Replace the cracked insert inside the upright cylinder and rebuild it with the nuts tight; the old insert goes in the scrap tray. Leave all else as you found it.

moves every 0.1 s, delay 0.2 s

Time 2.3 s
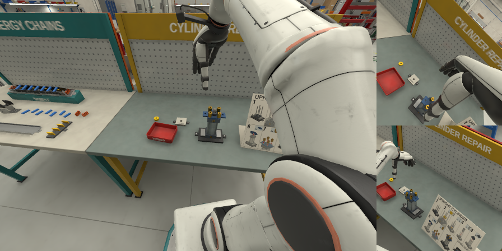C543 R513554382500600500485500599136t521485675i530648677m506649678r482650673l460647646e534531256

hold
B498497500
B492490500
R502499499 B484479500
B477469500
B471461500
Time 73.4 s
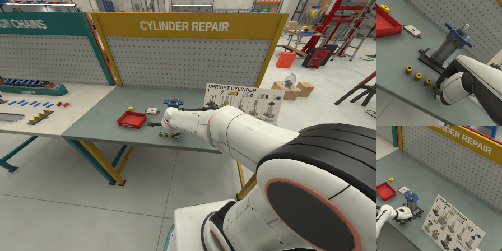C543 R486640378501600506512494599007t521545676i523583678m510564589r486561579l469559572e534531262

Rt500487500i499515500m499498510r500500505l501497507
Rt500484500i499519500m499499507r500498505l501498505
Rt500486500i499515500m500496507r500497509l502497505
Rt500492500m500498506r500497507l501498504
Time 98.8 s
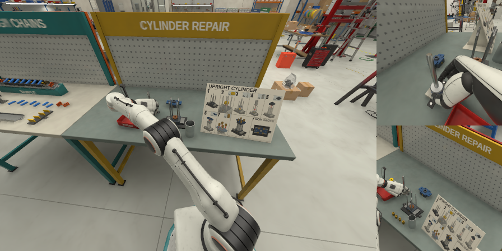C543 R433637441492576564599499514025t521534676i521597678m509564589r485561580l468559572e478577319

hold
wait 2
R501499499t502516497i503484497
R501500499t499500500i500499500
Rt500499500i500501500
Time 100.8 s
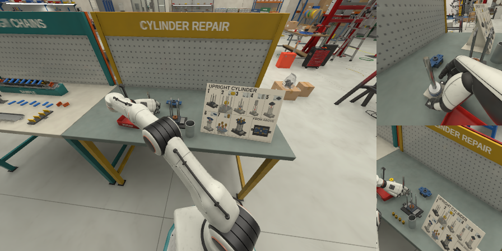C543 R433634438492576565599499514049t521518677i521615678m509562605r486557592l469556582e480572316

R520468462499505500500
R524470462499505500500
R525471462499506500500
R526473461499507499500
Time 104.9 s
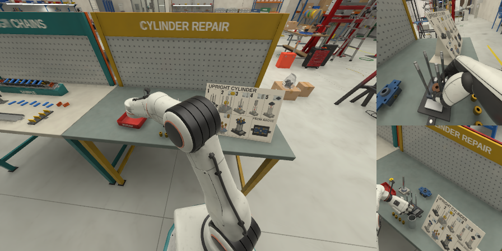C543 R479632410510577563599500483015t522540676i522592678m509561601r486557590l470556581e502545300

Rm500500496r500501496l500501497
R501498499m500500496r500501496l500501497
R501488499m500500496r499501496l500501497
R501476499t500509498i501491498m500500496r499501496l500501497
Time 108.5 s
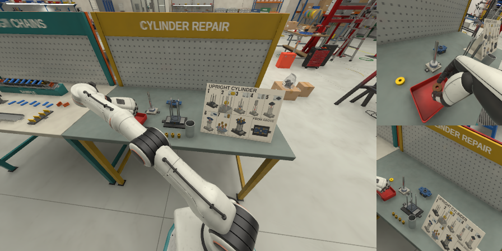C543 R405628414484592536592500539016t521541676i521593678m510564589r486561580l469560572e470581311

Rt501504499m500499503r500499502l501499502
Ri500496499
R501500499
R502508499t500506499i500495499
R502517499
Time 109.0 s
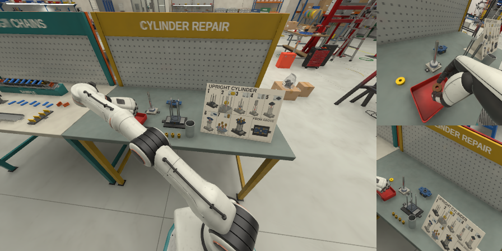C543 R405628414484592536592501540017t522540676i521593678m510563591r486560582l469559574e470580311

R502521499
R501520499t501504499i501496499
R502514499t500501500i500498500
R502510499t500499500i500501500
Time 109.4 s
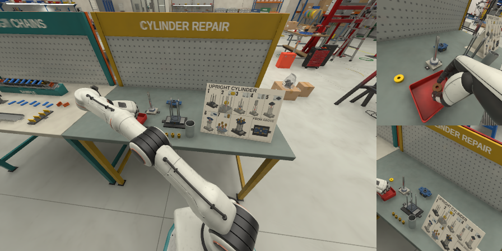C543 R405634414484592536592501540016t521541676i521593678m510563591r486560582l469559574e470579311

Rt500498500i500501500
Rt500498500i500502500
R501498499t500497500i500503500r500500501
Rt500492500i500508500m500501504r500500504l500500503
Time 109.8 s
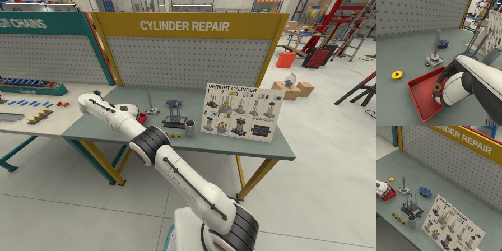C543 R406639414484592536592500540018t521539676i521594678m510563592r486560582l469559574e470579311

Rt500490500i500509500m499501506r500500505l500500505
Rm499500509r500500506l501498507
Rm499499508r500500505l500499504
Rm500500503
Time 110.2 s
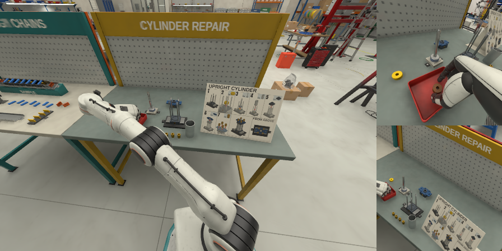C543 R406639414484592536592501540032t521530676i521603678m509564596r486560586l469558578e470579311

R501497499m500500503r500500503l500500502
R501487499m500500503r500499502
R501476499501500500500m500500503
R498468497502497501500m500499502r500499501l501499501
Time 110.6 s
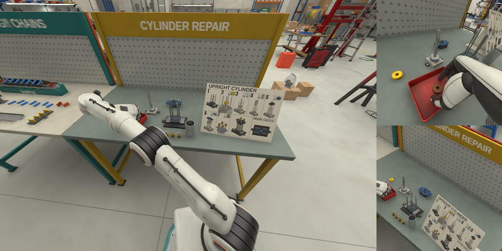C543 R406639414484592536592501540035t521528676i521605678m509563602r486560590l469557581e470579311

R494464494504493502500t500497500i500502499r500499501l501499501
R490463492506490504500t500495500i500504499r500499501
R487463492508488505500i500504500r500499501l501499501
R488471496507489504500r500499501
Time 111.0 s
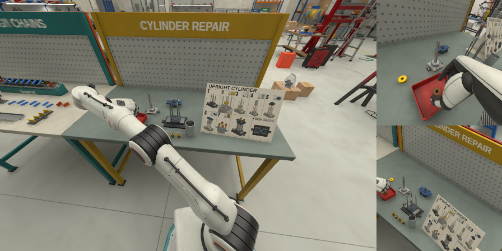C543 R404627413481591538590501544035t521528676i521605678m509562605r486558592l469556583e472574308

R490480502504492502500
R491491513502496502500
R492499523501498502500
R492506534502497502500
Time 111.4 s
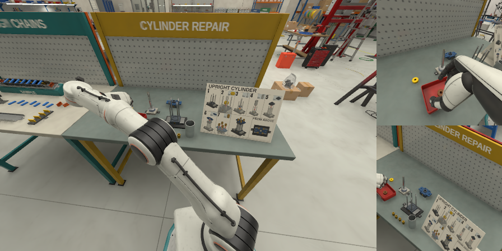C543 R397614412470586542582500558041t521523676i521610678m509562605r486557594l470555584e477564303

R493511543503496502500t500498500i500502500
R497519546504493503500t500497500
R501526544506491505500i500502500
R505530539507490506500t500499500
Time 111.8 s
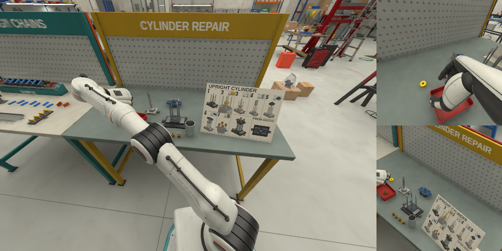C543 R393617426467585542579500561041t521523676i521610678m509562605r486557594l470555584e472577312

R506533532506490506500i500501500
R503529522504492505500
R500520513503496503500
R499509505502498502500
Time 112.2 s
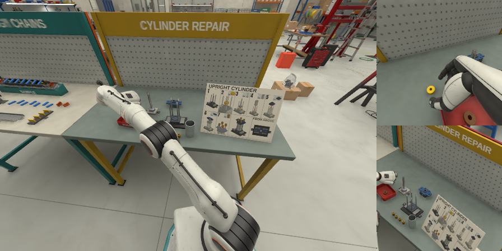C543 R394632445455579542568500573045t521521676i521612678m509562605r486557594l470555585e478578319

hold
R502498500
hold
hold
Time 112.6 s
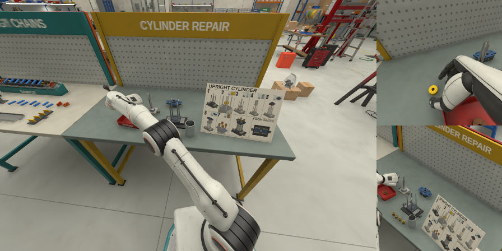C543 R393636447452577542566500575045t521521676i521612678m509562605r486557594l470555585e478578319

R497505503t500507500i500494500
R494511506500501500500t500512500i500489500
R493515507500501499500t500512500i500488500
R493511507t500511500i500488500
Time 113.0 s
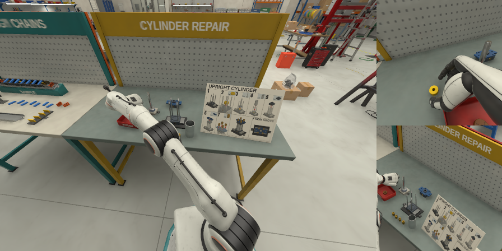C543 R392638448452577542566500575040t521524676i521609678m509562605r486557594l470555585e477580320

R496506504t500509500i500487500
Rt500509500i500488500
Rt499509500i500494500
Rt499500500i500497499
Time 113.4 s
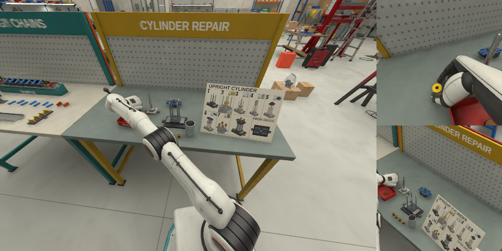C543 R389642451453577543567500574019t522537677i522593678m509561605r486557594l470555585e474591323

Rt500504498i501493497m500500498r500500498l500501498
Rt500508497i501488496m500500495r500500496l501500496
Rt500511497i501488497r500500496l501501496
Rt500508499i501494499m500500495r500500496l501501496
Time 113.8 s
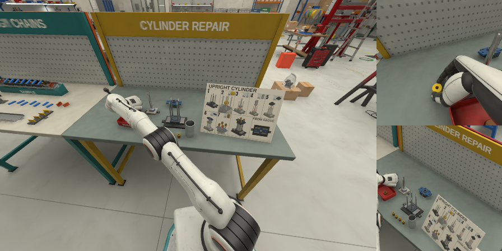C543 R389642451453577543567500574017t522538677i522590678m509562604r486557593l470556583e474591323

Rt500509498i501493498m500500496r500500496l501501496
Rt499507498i501494498m500500496r500500496
R502497499t500509498i501492498m500500496r500501496l500501497
R502488499t499505499i500495499m500500496r500501496l500501497
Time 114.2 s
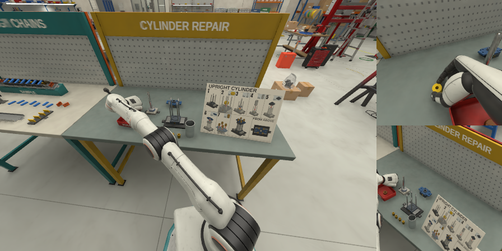C543 R389642451453577543567500574016t522539676i522590678m509562598r486557587l471557578e474591323

R504477498500501500500t499504499i500497499m500500496l500501497
R512466494500504500500t500504499i500496499m500501497r499501498l500501498
R521461489500506500500r499502499
R529458485500509500500r499502499
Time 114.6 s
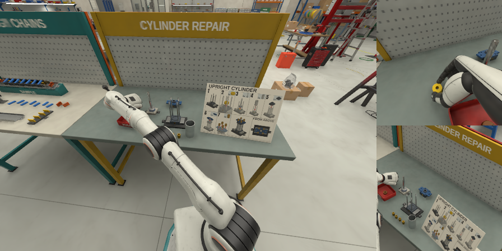C543 R391636450453577543568500573017t521538676i522590678m509562593r487558583l470558575e474590322

R534460482500511500500t501506499i501494499m500501499r500502499
R536463482500512500500t501507498i501493498m500501498r500502498l500501499
R537464482499512499500t501509498i501492498
R538465481499513499500t501510498i501491498m500500498
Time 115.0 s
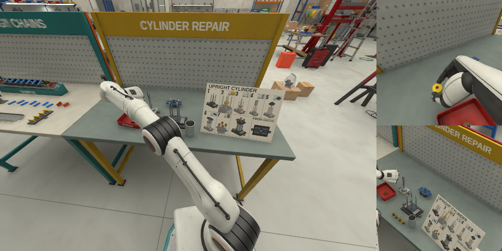C543 R403619445459576550577500563017t521538676i522590678m509564591r486560582l469559574e479573317

R538466481499513499500t501511498i501490498r499500499l500500499
R539467480499514499500
R540468481499514499500t501512498i502488497
R540470481500514499500r500501499
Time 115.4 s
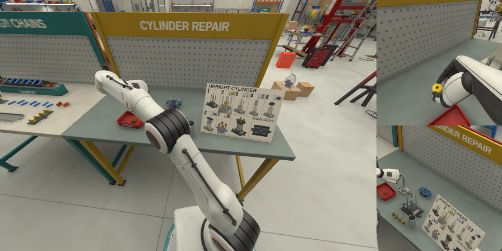C543 R420604437469577556588500548017t522539676i521590678m509564589r486561580l469559573e486561310

R540471480500514499500
R541472480499514499500
R542472480499515499500
R542475480499515499500
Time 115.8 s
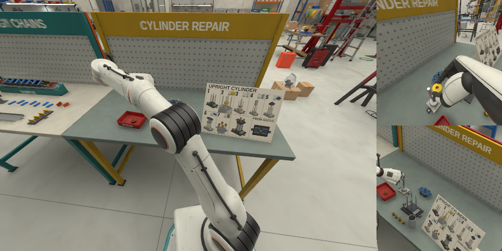C543 R437591429481576562595500530016t522539677i522590678m509564589r486561579l468559572e492552304

R544478479499515499500
R546481479499516499500
R546485480499516499500
R545494480500516499500
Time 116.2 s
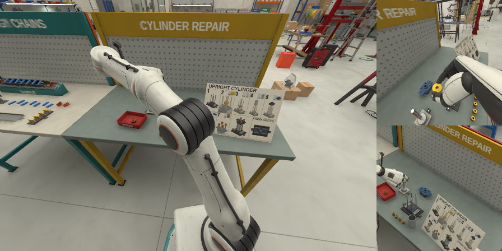C543 R456581420494577564600500509016t522539677i522590678m509564589r486561579l468559572e499546299

R543506481500516499500
R532523485499512499500
R520536491499508499500
R509541496
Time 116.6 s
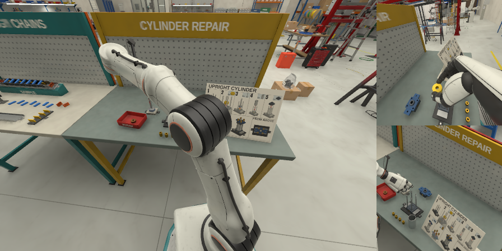C543 R475580412508576564599500488016t522539677i522590678m509564589r486561579l468559572e505542295

R504541498t501510497i501490497
R502539498t501509498i501491498
R502540498t501510498i501490498
R502539499t501512497i501489497
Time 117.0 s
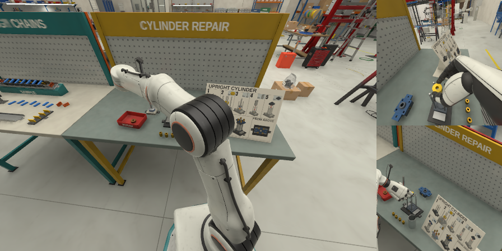C543 R478598411512577563599499483017t522539676i522590678m509564589r486561579l468559572e506541294

R501538499i502488497
R501538499
R501538498
R501532498
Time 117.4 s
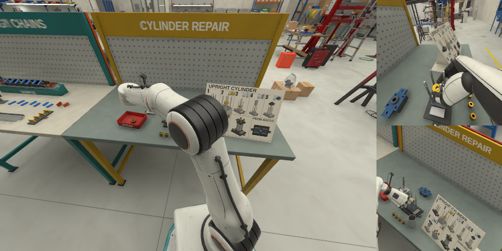C543 R479616411512577563598499483016t522539676i522590678m509564589r486561579l468559572e504543297

R501524498
R502512499
R502503499t501510498i501490497
Rt501511498i501489497
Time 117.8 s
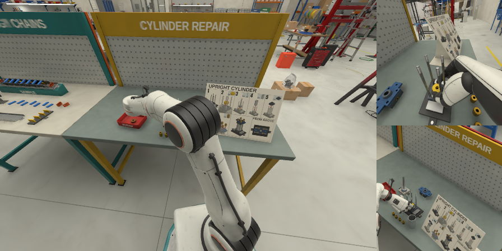C543 R479630410512577563598499483016t522539676i522590678m509564589r486561579l468559572e501545300

Rt501507498i500493498
Rt501505499i500496499m500500501l501500501
Rm500500502r500499501
Rr500499502l501499502
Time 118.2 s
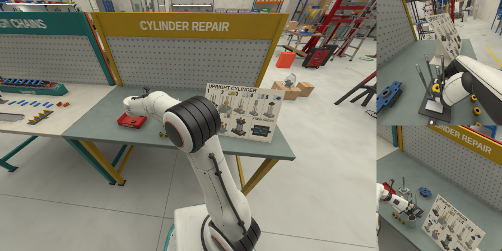C543 R479629410512577563599499483017t522538676i521590678m509564589r486561579l469559572e502545300

R501499499m500500502
hold
R501500500
R502501500
R502503500
R502505499
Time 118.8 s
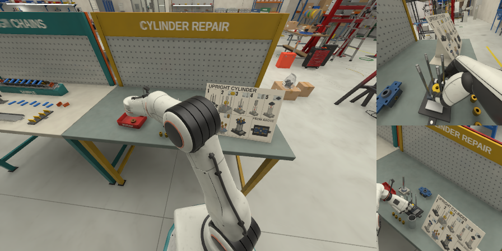C543 R479630410512577563599499483017t522539676i521591678m510563591r486560582l469558574e501545300

R501504499
hold
hold
hold
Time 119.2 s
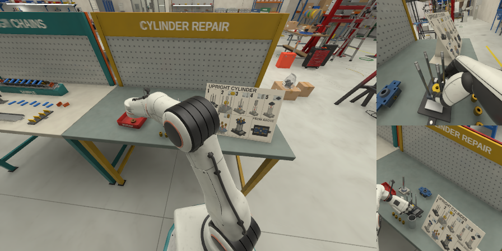C543 R479632410512577563598499483017t522539676i521591678m510563591r486560582l469558574e501545300

hold
Rt500503499i500497499
R501500500t500499500i500499500
Ri500501500
R502500499t500498500i500502500
Rt500498500i500503500
Rt500497500i500503500
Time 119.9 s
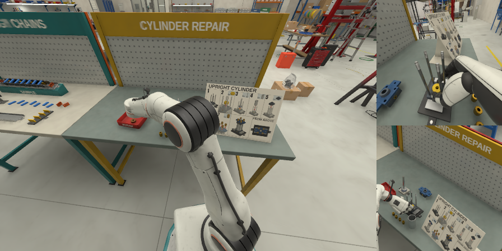C543 R479632411512577563599499483019t522537676i521591678m510563591r486560582l469558574e501546300

Rt499491500i500512500m500500503r500498504l501498503
Rt499483500i500519500m499502505r500497505l501498505
Rt499479500i500524499m499498509r500497506l500499504
Rt500490500i500511500m500498510r500497505l500499503
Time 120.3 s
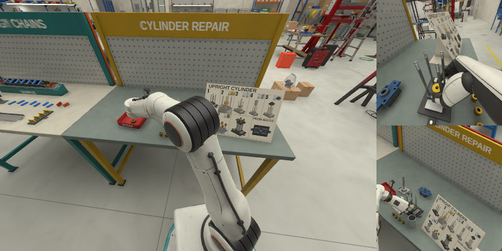C543 R479632410512577563599499483024t523534676i522596678m510564592r486560582l469558575e501545300

Rt500499500i500501500m500498508r500498504l500500502
Rt500504500r500500503l501500502
R501498498r500500503l501500502
R500490492m500500501r500501502l501500502
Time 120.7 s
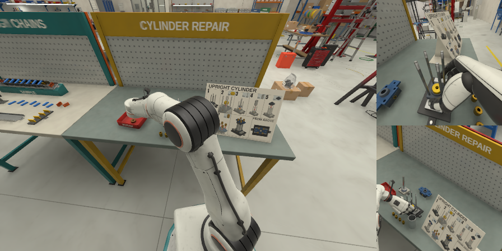C543 R479632410512577563599499483049t522518676i522615678m509562604r486556590l469556580e501545300

R498481485r500501502l500500502
R497473478r500501502l500500503
R495469475
R490464475500499500500
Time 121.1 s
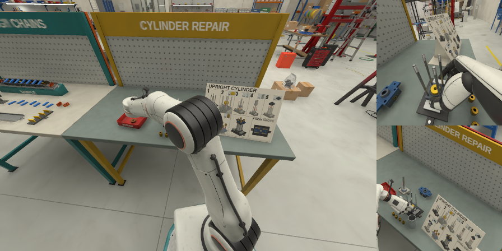C543 R478628407511577563599499483046t522520676i522613678m509562605r486556592l470556582e503544297

R483462478500497500500l501499501
R474465488500495500500
R465470498500493500500
R460480510500491500500
